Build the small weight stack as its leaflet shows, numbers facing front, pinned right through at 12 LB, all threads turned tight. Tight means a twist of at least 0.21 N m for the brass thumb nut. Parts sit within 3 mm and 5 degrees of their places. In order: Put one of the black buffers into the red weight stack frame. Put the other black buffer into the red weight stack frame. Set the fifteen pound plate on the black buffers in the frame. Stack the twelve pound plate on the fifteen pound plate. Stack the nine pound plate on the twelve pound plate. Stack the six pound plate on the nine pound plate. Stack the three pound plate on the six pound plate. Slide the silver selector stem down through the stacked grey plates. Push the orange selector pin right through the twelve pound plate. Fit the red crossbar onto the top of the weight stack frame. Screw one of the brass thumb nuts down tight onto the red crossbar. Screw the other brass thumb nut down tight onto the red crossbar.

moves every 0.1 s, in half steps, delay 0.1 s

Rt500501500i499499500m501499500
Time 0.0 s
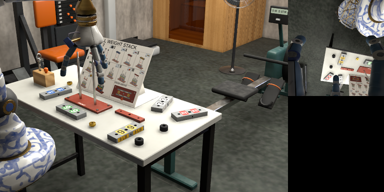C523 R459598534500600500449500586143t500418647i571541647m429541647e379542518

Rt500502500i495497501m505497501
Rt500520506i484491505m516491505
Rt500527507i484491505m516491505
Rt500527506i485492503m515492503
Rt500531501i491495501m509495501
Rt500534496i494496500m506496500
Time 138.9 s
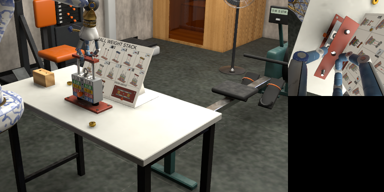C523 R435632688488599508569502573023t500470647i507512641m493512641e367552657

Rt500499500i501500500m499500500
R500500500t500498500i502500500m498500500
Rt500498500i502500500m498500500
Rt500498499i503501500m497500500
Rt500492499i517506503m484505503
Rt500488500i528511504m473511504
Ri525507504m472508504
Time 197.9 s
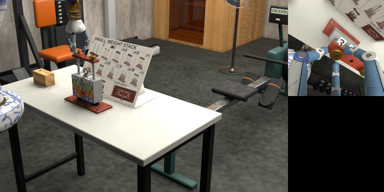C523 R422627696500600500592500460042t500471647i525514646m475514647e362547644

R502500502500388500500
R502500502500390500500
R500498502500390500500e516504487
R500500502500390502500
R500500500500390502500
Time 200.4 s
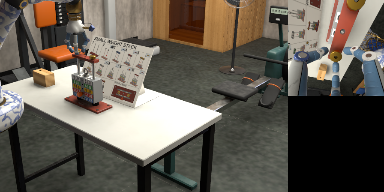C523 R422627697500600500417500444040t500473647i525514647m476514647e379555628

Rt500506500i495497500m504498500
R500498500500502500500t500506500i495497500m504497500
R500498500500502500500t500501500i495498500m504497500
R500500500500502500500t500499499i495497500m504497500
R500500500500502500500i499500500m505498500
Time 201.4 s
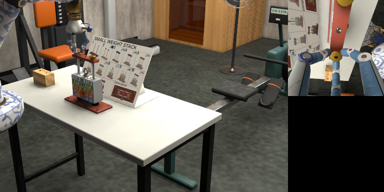C523 R422627697500600500403500476024t500480646i518510646m484509646e376553630

R502500500500608500500t500525487i470483479m528484480
R502498500500610498500t500527485i467481476m530482477
R502498500500610498500t500528484i466480474m532481475
R502498500500610500500e487494515
R502498500500610500500
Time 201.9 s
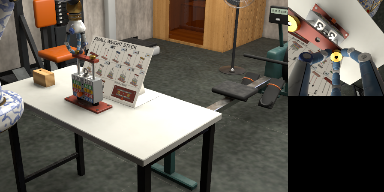C523 R422627697500600500429500570023t500481646i517511646m485510646e371550636

R502498500500612500500
R502498500500612498500
R504498499500610498500
R504498497500610498500
R504498497500610500500
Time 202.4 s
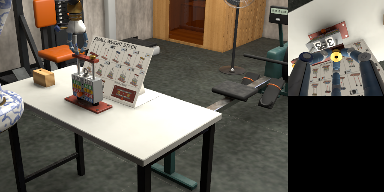C523 R422627697500600500515500599023t500481646i518510646m485510646e367548640

R502498498500612500500
R502498498500612498500
R502498498500610498500e491498504
R502498498500610498500
R502498498500612498500
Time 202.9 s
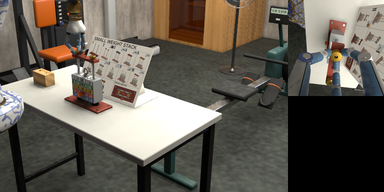C523 R422628697500600500596500527023t500480646i518510646m485509646e364547643

R502498498500612498500
R502498498500610498500
R502500498500610498500
R500500498500610500500
R500498498500612500500
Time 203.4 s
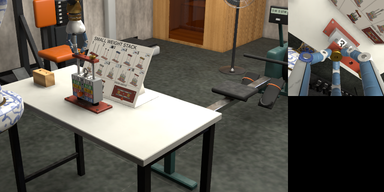C523 R422628697500600501572501431023t500480646i518510646m485509646e361547645

R500498498498612498500
R500498498498610498500
R500498498500610500500t500529483i466481474m531482476e498498502
R500500498500610500500
R500500498498604500500
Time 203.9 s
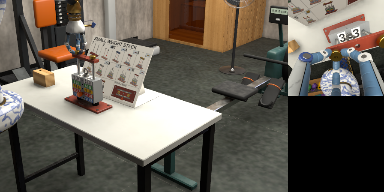C523 R422628697500600501476501403023t500480646i517511646m485509646e359546647

R500498498498566500500
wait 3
Rt500515493i481489490m517490490
Rt500499500i499500500m501500500
Ri501500500m499500500
R500500498500492500500t500499500i501501500m499501500
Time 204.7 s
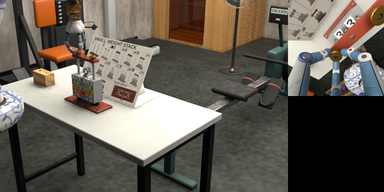C523 R422627697500600500449500414027t500478647i519511647m483510647e359546648

R500500498500450500500t500499499i501501499m499501499
R499498496500406500500t500498499i502501499m499502499
R502496498500386500500t500493500i506503500m493505500
R502498498500382500500t500493500m493504500
R502500498500382500500t500496500
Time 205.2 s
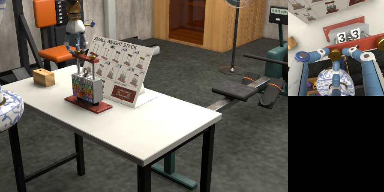C523 R422627696500600500516500401036t500473646i522513646m479513646e359546647

R502500498500382502500e512502488
R502498500500382502500t500501500i501500500
R504498499500384500500
R500500502500384500500
R500500502500382502500
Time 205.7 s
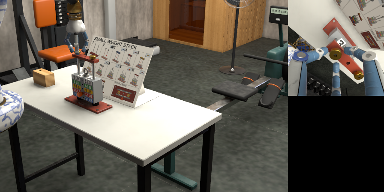C523 R422627696500600500598500480043t500471646i525515647m475515646e362547644

R502500502500382502500
R502500502500384500500e516506487
R502500502500384500500
R502500500500382500500
R500500502500382502500
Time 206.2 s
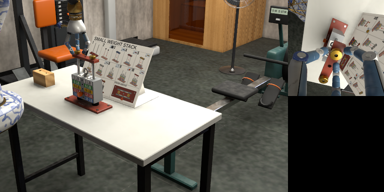C523 R423627697500600500561499579043t500471646i525515647m475515646e365548641

R498500502498384502500
R498500502500384500500
R498500502500382500500e515506483
R498498502500382500500
R500498502500382502500
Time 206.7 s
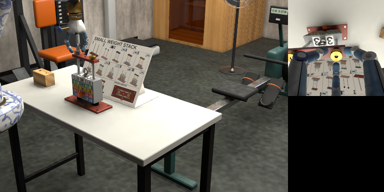C523 R422627697500600500467500595043t500471646i525515647m475515646e368549638

R498500500500382502500
R498500498500384500500
R496500499500384500500e522510477
R496502501500382500500
R500504500500382500500
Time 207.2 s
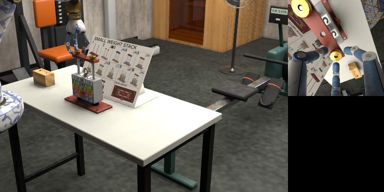C523 R422627697500600500401500514043t500471646i525515647m475515646e373551633

R498502498500390500500
R498500498500432502500
hold
R500500500500498500500
R500500500
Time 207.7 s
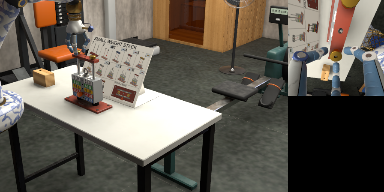C523 R422627697500600500412500452043t500471646i525515647m475515646e378554629

Rt500502500i498499500m501499500
Rt500504500i496497500m503498500
Rt500504500
R500500500500502500500t500504500i496497500m503498500
Rt500504500i495498500m503498500
R500500500500502500500t500504500i495498500m503498500
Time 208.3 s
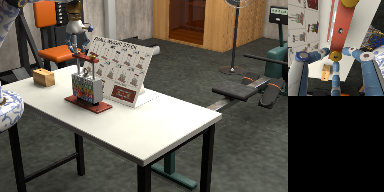C523 R422627697500600500412500452034t500475646i521512647m478513646e378554629

Rt500504500i495498500m503498500
R500500500500502500500t500499500i500500499m503498500
Rt500499500i500500499m503498500
R498500500500502500500m503498500
R500500500500510500500t500507498i491495497m506496497
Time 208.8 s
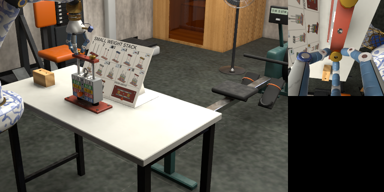C523 R422628697500600500411500454029t500477647i519511647m482511646e378554629

R500500500500546500500t500518492i478487488m519489489
R500500502500586500500t500527485i468482477m529483478
R502498502500608498500t500525486i469483478m529483479
R502498502500616498500t500526485i466482475m531482477
R502498502500618500500e481490518
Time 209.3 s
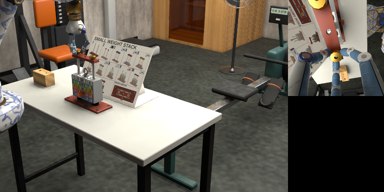C523 R422628697500600500400500507023t500480645i518509646m484510645e374551633

R502498500500618500500m530482477
R502498500500618498500
R502498500500618498500
R504498499500618500500
R504498499500616500500
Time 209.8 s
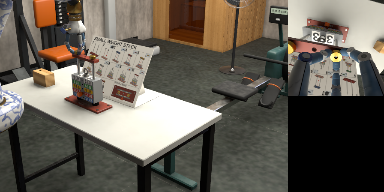C523 R422628697500600500462500593023t500480645i518509646m484510645e368549638

R504498497500616498500i465483474e489496508
R504498497500618498500
R504498497500618498500
R504498497500618498500
R503498495500618498500
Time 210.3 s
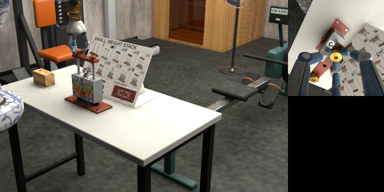C523 R422628697500600500565500576023t500480645i518509646m484510645e365548642

R501498496500618500500
R501498496500618500500
R501498496498618498500
R501498496498618498500i464484474
R499498496500618500500
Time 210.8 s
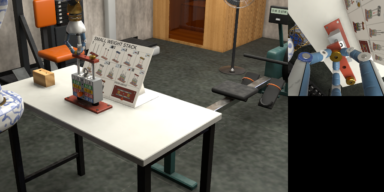C523 R422628697500600500597500475023t500480645i518509646m484510645e362547645

R499498496500616500500e494498501
R499498496498618500500
R499498496498618500500
R498498498498618498500
R498498498498618498500
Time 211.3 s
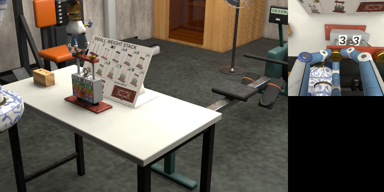C523 R422628697500600500511500401023t500480645i517510646m483509645e360546647

R498498498500608500500
R498498498500568500500
hold
R500498498498504500500
hold
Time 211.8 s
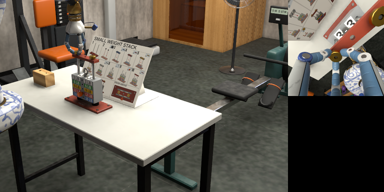C523 R422628697500600500449500414023t500480645i517510646m483509645e359546649

hold
R498496498500498500500t500518491i474488484m522488486
Rt500506497i490496496m508496496
Rt500499500i501500500m500501500
R498498498500492500500t500499500m499500500
R500498498500454500500t500499500i501501500m499501500
